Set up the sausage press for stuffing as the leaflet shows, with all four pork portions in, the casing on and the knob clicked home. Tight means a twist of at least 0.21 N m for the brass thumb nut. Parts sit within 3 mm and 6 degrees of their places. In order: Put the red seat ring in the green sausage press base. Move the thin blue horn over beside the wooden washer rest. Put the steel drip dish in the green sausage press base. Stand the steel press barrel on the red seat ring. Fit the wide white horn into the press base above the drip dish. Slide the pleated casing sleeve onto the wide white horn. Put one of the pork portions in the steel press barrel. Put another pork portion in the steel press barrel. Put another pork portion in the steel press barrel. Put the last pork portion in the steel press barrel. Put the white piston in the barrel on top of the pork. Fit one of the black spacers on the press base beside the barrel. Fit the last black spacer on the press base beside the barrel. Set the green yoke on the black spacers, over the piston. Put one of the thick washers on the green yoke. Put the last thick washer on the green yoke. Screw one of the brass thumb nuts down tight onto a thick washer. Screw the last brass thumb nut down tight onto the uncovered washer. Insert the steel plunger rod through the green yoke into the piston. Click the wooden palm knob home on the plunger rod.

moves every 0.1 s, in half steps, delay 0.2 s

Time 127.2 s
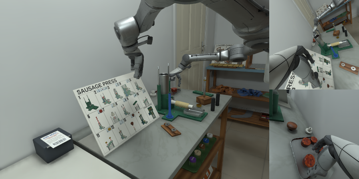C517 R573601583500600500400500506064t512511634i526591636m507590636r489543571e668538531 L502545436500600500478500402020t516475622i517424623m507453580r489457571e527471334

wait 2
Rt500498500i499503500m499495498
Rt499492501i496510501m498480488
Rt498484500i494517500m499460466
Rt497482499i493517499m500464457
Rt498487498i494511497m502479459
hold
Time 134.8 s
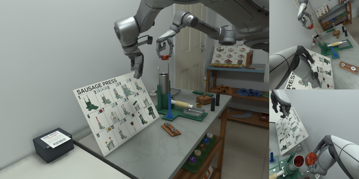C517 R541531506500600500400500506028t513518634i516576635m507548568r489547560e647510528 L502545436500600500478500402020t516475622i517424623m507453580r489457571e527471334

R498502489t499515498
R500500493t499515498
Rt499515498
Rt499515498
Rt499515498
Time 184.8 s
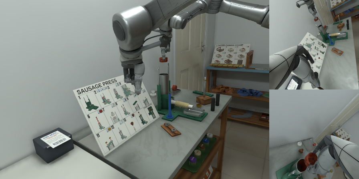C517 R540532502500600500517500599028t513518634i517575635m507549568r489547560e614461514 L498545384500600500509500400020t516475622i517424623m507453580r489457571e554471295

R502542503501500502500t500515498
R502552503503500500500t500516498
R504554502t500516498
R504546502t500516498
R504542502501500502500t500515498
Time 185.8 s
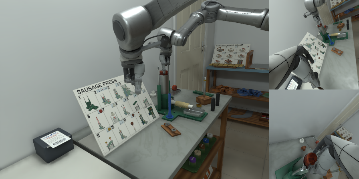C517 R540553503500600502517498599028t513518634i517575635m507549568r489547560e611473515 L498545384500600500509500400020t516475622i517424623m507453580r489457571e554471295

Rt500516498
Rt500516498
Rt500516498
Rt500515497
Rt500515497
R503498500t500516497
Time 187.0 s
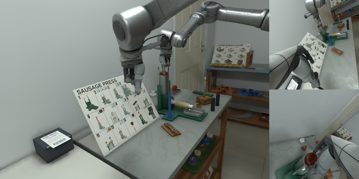C517 R540554503500600502517498599030t513517634i517576636m507549568r489547560e610474515 L498545384500600500509500400020t516475622i517424623m507453580r489457571e554471295

Rt500498500i500502500
Rt499495500i500509500m500499504r500499503
Rt499492499i500514500m500498507r500497506
Rt499491500i500514500m500498508r500497507
Rt499491500i500512500m500499507r500498507
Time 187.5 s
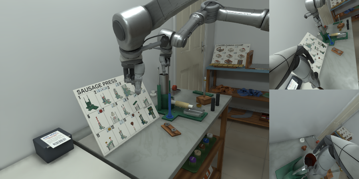C517 R540554503500600502517498599035t512514634i516580635m507548568r489547561e610474515 L498545384500600500509500400020t516475622i517424623m507453580r489457571e554471295

Rt499490500i500511500m499500505
Rt499490500i500511500m499501504r500500503
Rt499494501i500507501r500500502
Rt499493499i500510499
Rt499494499i500508499
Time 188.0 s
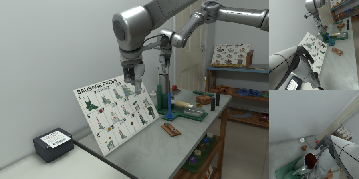C517 R540554503500600502517498599059t510499634i516601635m506547579r489543570e610474515 L498545384500600500509500400020t516475622i517424623m507453580r489457571e554471295

hold
hold
hold
R504484499t501505501i500498501
R504466499t501508501i500494501
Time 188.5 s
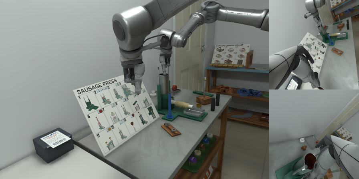C517 R540554503500600502517498599073t509490633i516610635m506547580r489543571e610474515 L498545384500600500509500400020t516475622i517424623m507453580r489457571e554471295

R504452499t502510500i500491500
R504446499t502510500i500490500
R503438500501502502500t502510500i500490500
R506438505501504504500t502510500i500490500
R522450528502506509500t500504500i500497500e529470518
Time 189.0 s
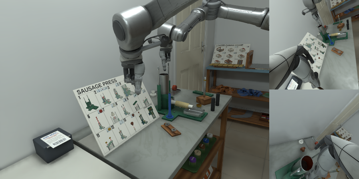C517 R540545503500600502517498599057t510501634i516600636m506547580r489543571e612469515 L498545384500600500509500400020t516475622i517424623m507453580r489457571e554471295

R541466559501508512500t500499500i500502500e549474540
R554482580503510513500t500501500i500500499e563484555
R560494587503510513500i500498500e568496559
R560500587503508513500t500508500i500492500m500500499r500500499e571500556
R560500587503508513500t500501500i500499500m501500500r499500500
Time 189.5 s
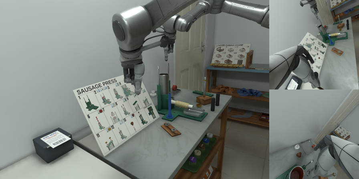C517 R547534513491600504523498597048t511507634i516595636m506547580r489543571e624461523 L498545384500600500509500400020t516475622i517424623m507453580r489457571e554471295

R560498587504510512500t500501500i500497500r499500500
R560498587504510512500i500501500m500500501r500500501
R560500587503510513500e576508540
R559500589503510513500i500501500e577508534
R559500589503508513500e577512531
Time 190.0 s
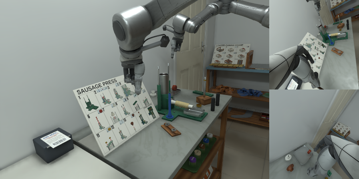C517 R562534538480598508531499595041t512511634i516589635m507547580r489543571e645462538 L498545384500600500509500400020t516475622i517424623m507453580r489457571e554471295

R559500586505508514500e578516528
R559502586504510515500e577518524
R559510586504510515500e572524520
R558528581505512516500e565530518
R551550572503512518500e555540518
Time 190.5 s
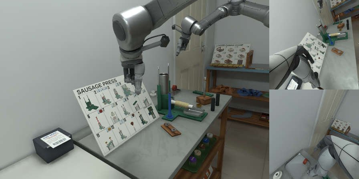C517 R576534562468594513539501592042t512511634i516590635m506547580r489543572e668465546 L498545384500600500509500400020t516475622i517424623m507453580r489457571e554471295

R539572553503512518500e533548517
R528588536506512518500e515554516
R516598518505510516500
R508604504504508515500e499590518
R503606498504508515500e510638520
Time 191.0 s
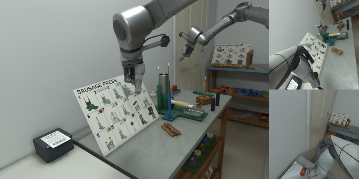C517 R587550579456587520549504587042t512511634i516590635m506547580r489543572e680475551 L499544384500600500509500400020t516475622i517424623m507453580r489457571e554471295

R503606498504510515500e520668512 Le494500505
R504602499504510515500e519666498
R504598499504508515500e517650487
R498584501504506512500e508620481
R492568503503506510500e497594480
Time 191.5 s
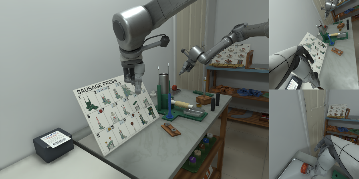C517 R588578580448581527555508583042t512511634i516590635m506547580r489543572e683510554 L498545384500600500509500400020t516475622i517424623m507453580r489457571e554471295

R486548505e490574480
R485532507e488560481
R489520506e489542486
R494512502e491530489
R496504501e495524491
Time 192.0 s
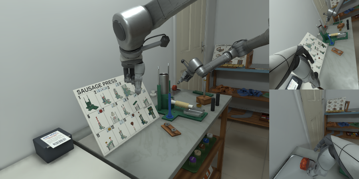C517 R585594582444577530558511581042t512511634i516590635m506547580r489543572e684534549 L498544384500600500509500400020t516475622i517424623m507453580r489457571e554471295

R500502500501502502500e498522491
R500500500e499518493
Re499516493
hold
hold
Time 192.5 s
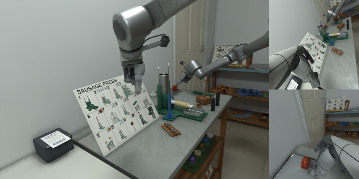C517 R584596582444577530558511581042t512511634i516590635m506547580r489543572e683540546 L498545384500600500509500400020t516475622i517424623m507453580r489457571e554471295

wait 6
Rt500499500i500501500
Rt499495501i502507501m500500512
Rt498488501i505515501m499512534
Rt497483499i506515500m499543550
Rt498488499i507514498m500557542
Rt499490498m501547520
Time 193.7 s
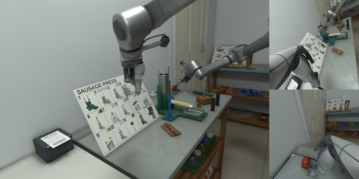C517 R584596582443577531558511581051t511506635i518598637m506548594r489543572e683541546 L498545384500600500509500400020t516475622i517424623m507453580r489457571e554470295

Ri503505499m501524503
Ri501501500m501513499
hold
hold
hold
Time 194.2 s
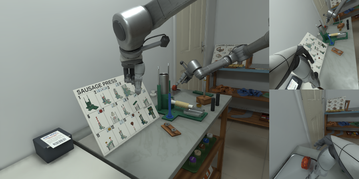C517 R584596582443577531558511581103t509491633i526613635m506607635r489543572e683541546 L498545384500600500509500400020t516475622i517424623m507453580r489457571e554470295

hold
R494510505t501506501i500495500m500496500e493522491
R486522508t501510501i500492500m500492500e485540481
R482532509t502512501i500490500m500489500e482548476
R480530513501498502500t502511500i500490500m500489500e478546474
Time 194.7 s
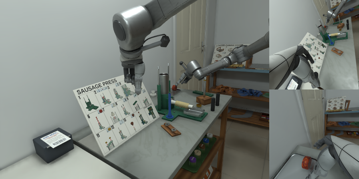C517 R583598583444577531558511581100t509493633i525608635m507610635r489543572e683542545 L499545384500600500509500400020t516475622i517424623m507453580r489457571e554471295

R481530512t502511500i500490500m500489500e479546473
R485524509t501505500i500494500m500494500e478540474
R489518506t501505500i500494500m500495500e481534479
R492510503t500501500i500499500m500500501e486522485
Rt500505500i500497500m500498500r500500499e491512492
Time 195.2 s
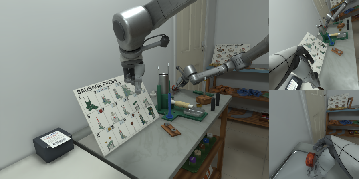C517 R577606586443577530557511581070t512508634i525595635m507595635r489543572e678554539 L498545384500600500509500400020t516475622i517424623m507453580r489457571e554471295

Rt500501500
R503500500t500501500m500499500
Rt500506500i500496500m500496500r500500499
Rt500501500i500498500m500498500r500500501
Rt501504500i500495500m500495500r500500501
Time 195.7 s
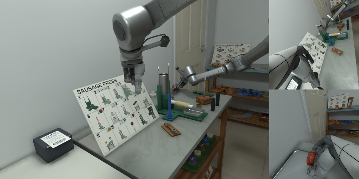C517 R576607586443576530557511581065t512511634i525591635m507593635r489543571e677557537 L498545384500600500509500400020t516475622i517424623m507453580r489457571e554471295

Rt501504500i500495500m500495500
Rt501504500i500495500
Rt501504500i500495500m500495500
Rt501503500i500495500m500495500
Rt501503500i500495500m500495500
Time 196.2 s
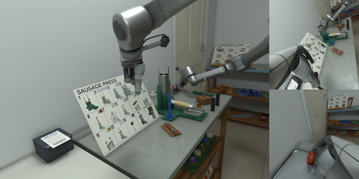C517 R576607586443576530557511581052t513518634i525584635m507587635r489543572e677557537 L498545384500600500509500400020t516475622i517424623m507453580r489457571e554471295

Rt500499500i500496500m500501500
Rt500503500i500499500m500499500r500500499
Rt501511498i500497499m500496499r500500497
Rt501518497i499494499m500492498
Rt501516497i499492499r500500497
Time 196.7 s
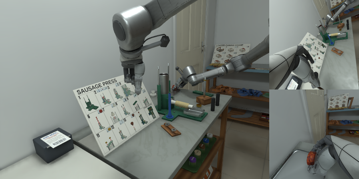C517 R577607586443576530557511581048t513519634i526580635m507584635r489543571e677557537 L498545384500600500509500400020t516475622i517424623m507453580r489457571e554471295

R502496499t501515497i499488498m500492498r500500497
R502482499t500514497r500500497e498508494
R502468499t500515497r500500497e497510492
R502458499501496494500t501515497m499494499r500501497e494498502
R499456498501492489500t501515497r500501497e489482511
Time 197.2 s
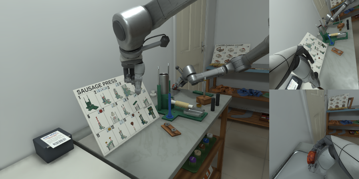C517 R576605586443576530557511581041t514523634i526580635m507580634r489544566e677558536 L498545384500600500509500400020t516475622i517424623m507453580r489457571e554471295

R496470498502488480500t501516497r500501497
R493486498503484475500t501516497r500501497
R492494496502482470500t500516497
R492498496501482469500t500516497r500501498
R492498496502480470500t500516497r500501499
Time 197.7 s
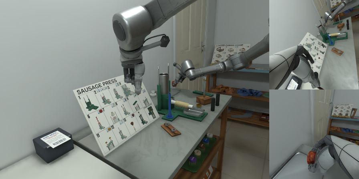C517 R575598586453584526549500587041t514522634i526580635m506580635r489545561e675554539 L498545384500600500509500400020t516475622i517424623m507453580r489457571e554471295

R494498495502480470500t500516497
R494498495502480470500t500516497
R491498495502480470500t500516497
R491498495502480470500t500515497e466476506
R491498495502482470500t500515497e465476504
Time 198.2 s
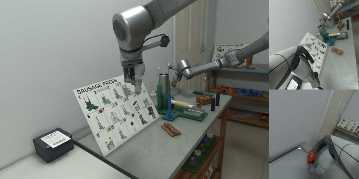C517 R574599584475594522530486594041t514523634i526580635m506580635r489546560e668549541 L498545384500600500509500400020t516475622i517424623m507453580r489457571e554471295

R494498495502482470500t500516497
R492500493501480469500t500516497
R492500493501480469500t500516497
R491498495501480472500t500516497
R491500495502480470500t500515497
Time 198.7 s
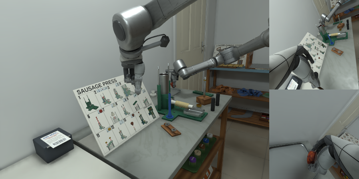C517 R572599583500598521507479597041t514523634i526580635m506580635r489546560e660543541 L498545384500600500509500400020t516475622i517424623m507453580r489457571e554471295

R492500493502480470500t500516497m500495499
R491500492502482470500t500516497
R492500493502482470500t500516497
R492500493502480470500t499515497
R494502492502480470500t499515497
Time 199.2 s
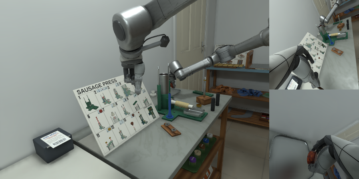C517 R570599581523594525484478596041t514523634i526580635m507580635r489546560e652539540 L498545384500600500509500400020t516475622i517424623m507453580r489457571e554471295

R492502493502480470500t499515497e467486490
R491502492501480472500t499515497e467486490
R492500493504480472500t499515497e469490489
R494504492502482470500t499515497
R494506492502482470500t499515497
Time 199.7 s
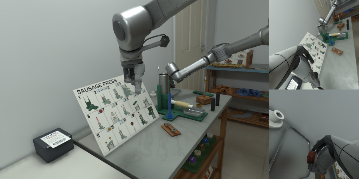C517 R568600580543584533460485590041t514523634i526580635m507580635r489546560e643536538 L498545384500600500509500400020t516475622i517424623m507453580r489457571e554471295

R495510494502482473500t499515497
R496516495502482476500t499515497
R499520496501486479500t499515497
R499520496501490484500t499515497
R502516499500492490500t499515497
